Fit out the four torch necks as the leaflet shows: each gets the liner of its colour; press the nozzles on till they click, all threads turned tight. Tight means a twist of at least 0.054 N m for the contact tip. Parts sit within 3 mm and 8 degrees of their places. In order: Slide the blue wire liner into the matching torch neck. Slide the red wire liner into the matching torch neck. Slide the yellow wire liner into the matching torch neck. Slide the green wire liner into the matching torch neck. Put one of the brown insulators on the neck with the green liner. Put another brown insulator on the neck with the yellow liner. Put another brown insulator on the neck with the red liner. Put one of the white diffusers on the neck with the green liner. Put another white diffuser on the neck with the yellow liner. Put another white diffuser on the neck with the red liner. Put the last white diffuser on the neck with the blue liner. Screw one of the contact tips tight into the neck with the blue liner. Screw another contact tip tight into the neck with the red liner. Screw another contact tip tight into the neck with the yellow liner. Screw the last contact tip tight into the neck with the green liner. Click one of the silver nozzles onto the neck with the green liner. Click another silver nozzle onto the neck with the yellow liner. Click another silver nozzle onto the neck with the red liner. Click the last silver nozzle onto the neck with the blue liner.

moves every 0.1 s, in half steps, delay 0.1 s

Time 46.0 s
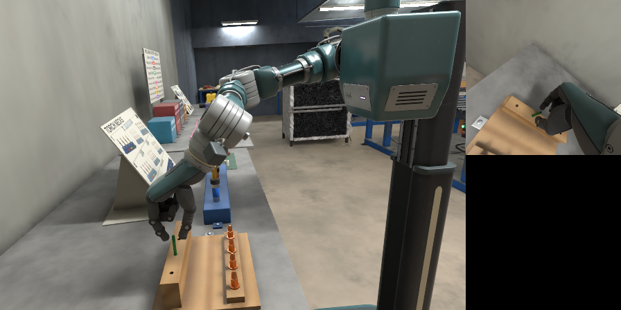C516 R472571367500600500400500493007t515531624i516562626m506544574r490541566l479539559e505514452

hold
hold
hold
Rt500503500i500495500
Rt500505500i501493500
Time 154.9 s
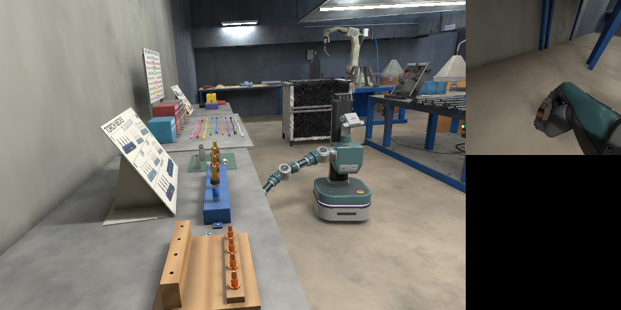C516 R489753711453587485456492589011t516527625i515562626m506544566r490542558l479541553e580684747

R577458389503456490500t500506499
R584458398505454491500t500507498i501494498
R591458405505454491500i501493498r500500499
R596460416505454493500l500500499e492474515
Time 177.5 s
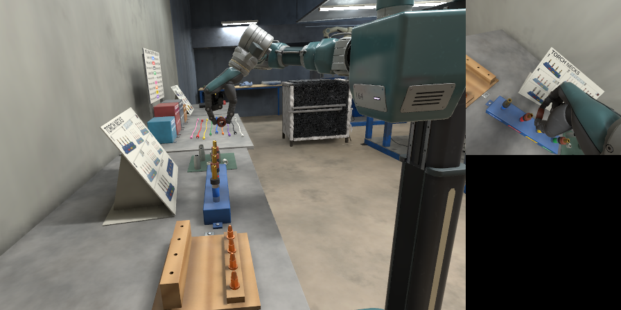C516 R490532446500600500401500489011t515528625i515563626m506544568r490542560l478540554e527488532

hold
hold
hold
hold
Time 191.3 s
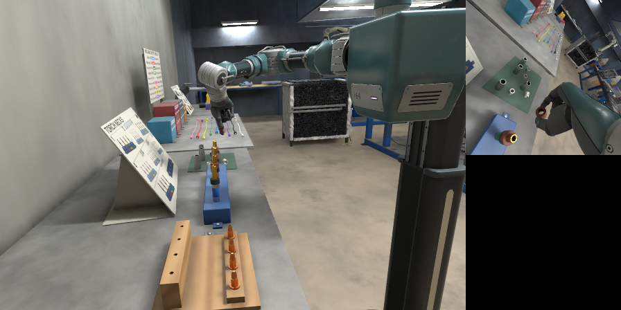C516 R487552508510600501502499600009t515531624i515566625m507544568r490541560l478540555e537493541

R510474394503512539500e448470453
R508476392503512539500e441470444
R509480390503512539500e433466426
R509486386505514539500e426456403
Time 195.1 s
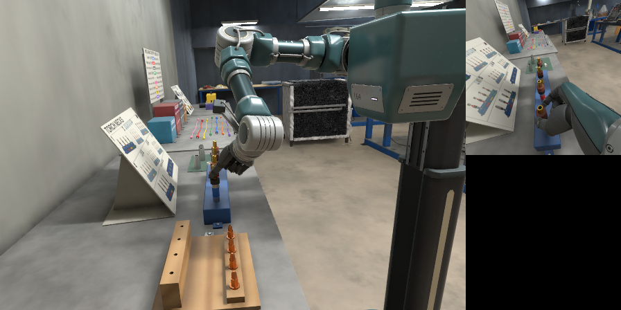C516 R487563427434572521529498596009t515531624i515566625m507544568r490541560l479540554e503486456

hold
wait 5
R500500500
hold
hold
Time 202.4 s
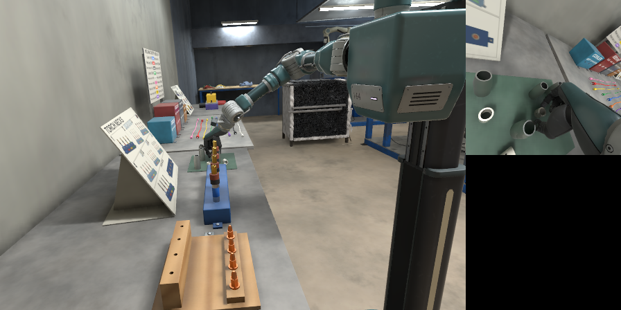C516 R473590555500600499417500556016t515525624i516569625m507543575r490540566l478539560e563497554

Rt500505500i500496500
hold
hold
Rt500504500i500496500
Ri500496500
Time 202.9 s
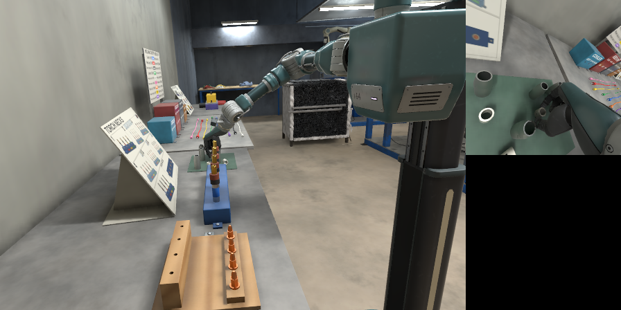C516 R473590555500600500417500556009t515530624i516564625m507543575r490540566l478539560e563497554

Rt500503500i500496500
Rt500501500i500499500
Rt500504499i500496499m500500498r500500498l501500498
R502492498m500500497r500500497
R502478498t500505499i501494499m500500497r500500497l501500497
R503454492500496500500t500505499m500500497r500500497
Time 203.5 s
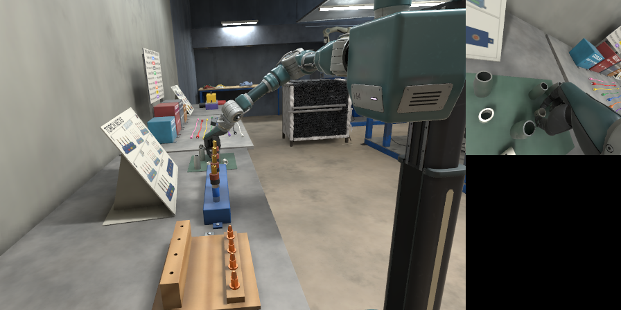C516 R473589555500600500417500556006t515532624i515563625m507544572r490540564l479539558e564497554

R506430485500492500500m500500497l500500498
R507408477500486500500m500500497r500501498l500501498
R506392471500480500500
R507384465502476500500
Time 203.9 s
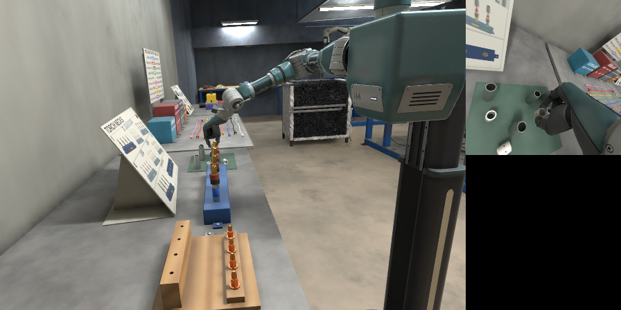C516 R474575552500600499414500551006t515532624i516562626m507544569r490541561l479540555e571497555

R507382463502474500500
R508384455500472500500
R509390445500470500500
R514406427500470500500
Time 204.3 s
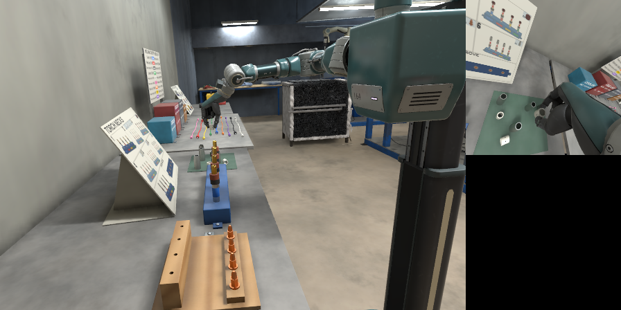C516 R475551544500600500406500534006t515532624i516562626m507544568r490541561l479540555e578497556

R516426409500470498500
R516454393500470498500
R518484381500470500500
R520510380498472500500
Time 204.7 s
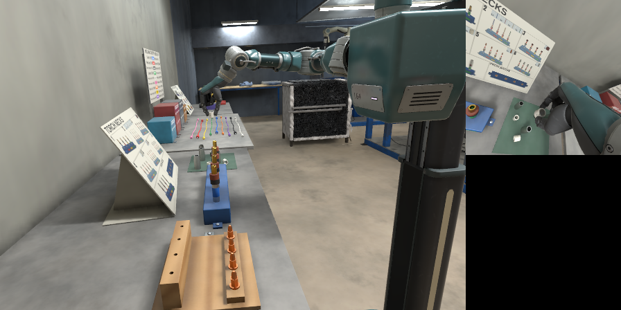C516 R477539526500600501401500514006t515532624i516562626m507544568r490541561l479540555e578496556

R520524380498474500500
R517530389498478500500
R515532401500482500500
R512532427500488500500
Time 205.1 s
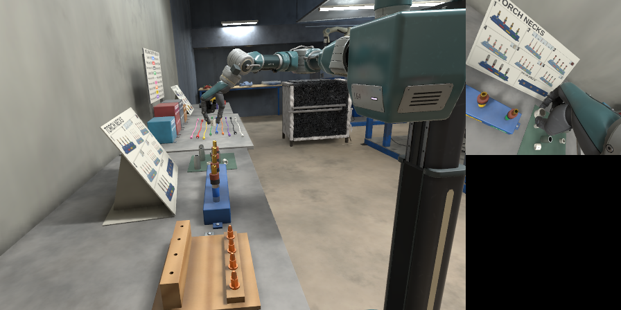C516 R481543503500600500400500497006t515532624i516562626m507544568r490541561l479540555e572495555

R510530457
R505522480498498500500
R503512492
R500504498t502505498m500500499r500501499l500500499
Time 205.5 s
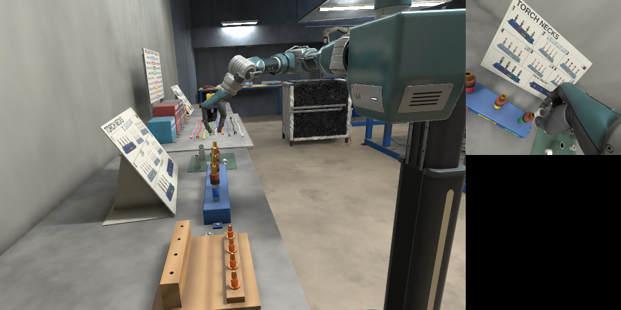C516 R482549495500600500400500493006t515532624i516562626m507544568r490541561l479540555e566494554

hold
hold
hold
hold
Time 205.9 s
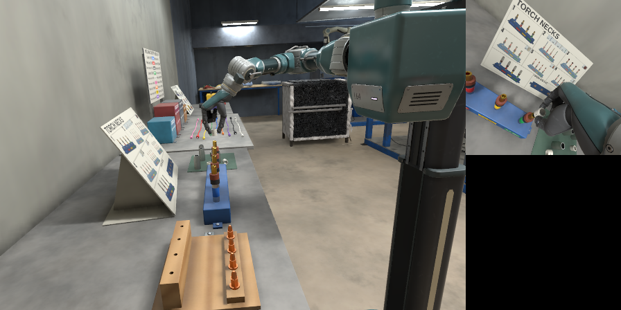C516 R482549495500600499400500493006t516532624i516562626m507544568r490542560l478540554e566494554

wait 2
R502502498501500504500
R502508498501500508500t499505499i500495498
R502516498501500508500
R502520498499500506500
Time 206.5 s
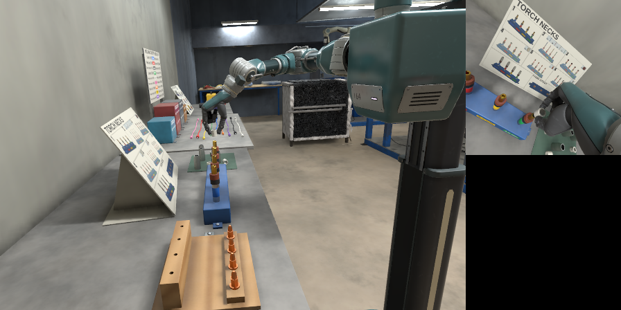C516 R481550495497600500400497493006t516532624i515562625m507544568r490542560l478540554e567495555

R502520498499500504500
R502518498
R504522499
R503528496
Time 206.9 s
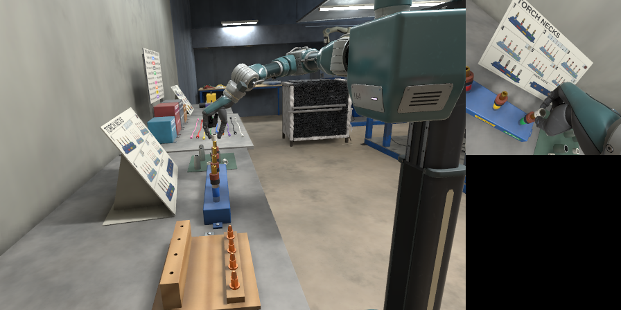C516 R481554495495600500400495493006t515532624i515562625m507544568r490542560l478540554e568495555

R503526496
R502520498
hold
R502504498
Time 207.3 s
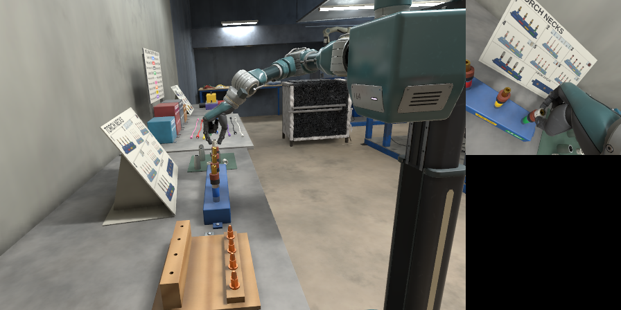C516 R481559495495600500400495493006t515532624i515562625m507544568r490542560l478540554e567496555

hold
hold
hold
R502500498t501504499i501496499
Rt500501500i500499500
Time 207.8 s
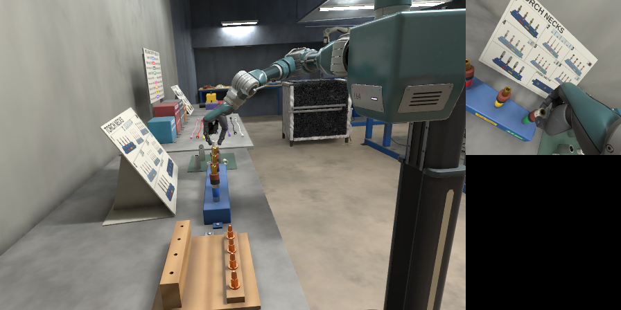C516 R481560495495600499400495493006t515532624i515562625m507544568r490542560l478540554e567496554

Rt500499500i500501500
R502498498i500501500
R502496498t500498500i500502500
R502494498t500497500i500502500
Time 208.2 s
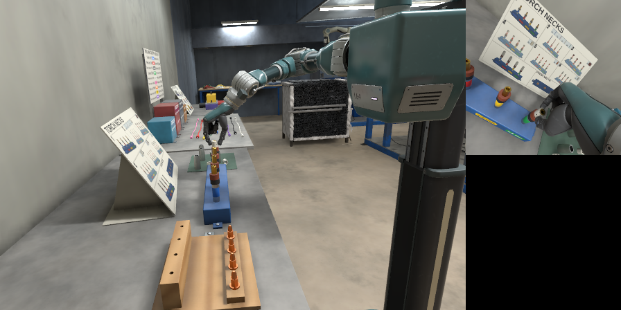C516 R482560495495600500400495493008t515531624i515563625m507544568r490542560l478540554e567496554

R502484498t500495500i500504500m500500501r500500501l500500501
R502474500i500504500m500499503r500499503l500500502
R498464512500504500500m500499504r500498503
R492464529500510500500r500498503l500500502
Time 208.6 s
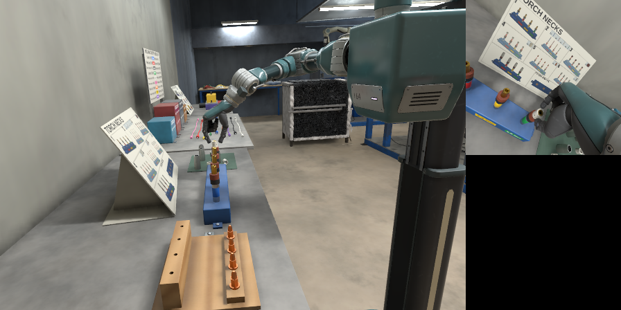C516 R481557496495600499400495493014t515526624i516567626m507543569r490541561l478540555e567496555

R484476560500522498500t500499500m500500502r500500502
R476498586501534496500m500500502r500500502l500500502
R471528597501544496500r500500502
R471554595499550496500m499501502
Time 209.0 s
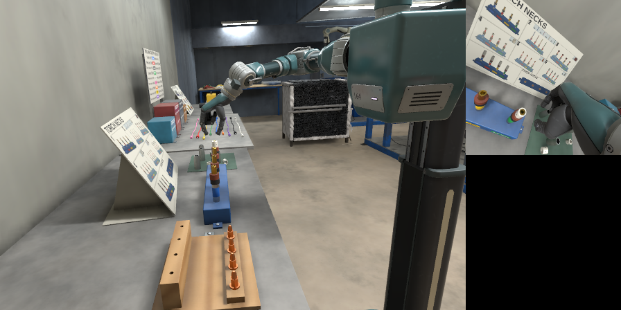C516 R478553506496600500400496506016t515525624i516569626m507543572r490540564l478540557e570496555

R475574583499548496500l501499502
R478580572501544496500e469500494
R485572552500532498500
R491558535500522500500
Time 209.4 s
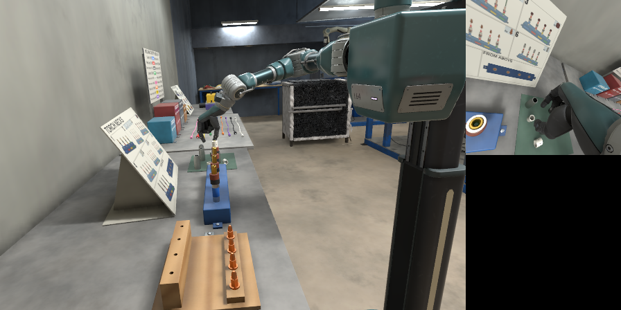C516 R473566524499600500408499538016t515525624i516569626m506543574r490540566l479539559e566496554

R498540518
R501522504502504500500
R502508498
hold
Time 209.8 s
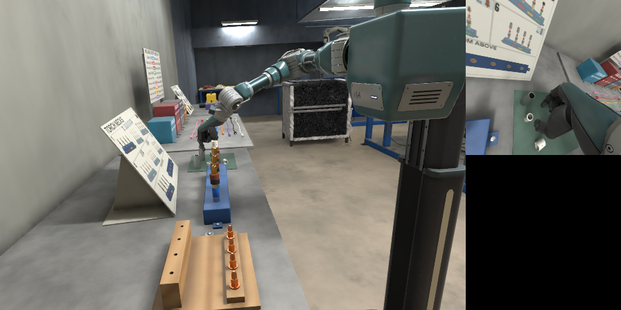C516 R471575529500600500412500547016t515525624i516569626m506543574r490540566l479539560e563497554

R500500498
hold
hold
hold
